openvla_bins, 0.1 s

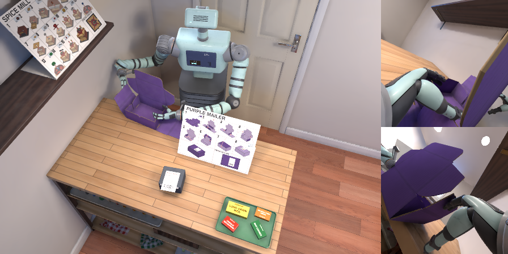R -423 -236 2067, 13 99 11, 9 10 -99, 81, tips 13 -10 103, 17 80 106, 3 90 105. L -195 -102 1961, -77 -42 48, 64 -55 53, 72, tips 16 4 104, 18 -82 105, 3 -81 105. Base. Camera 2446, -3 -62 -79

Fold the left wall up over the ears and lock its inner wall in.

131 129 118 142 116 119 255 128 128 128 128 128 128 128 128 128 128 128 128 128 128 128 239 129 127 128 128 128 128 128 128 128 128 128 128
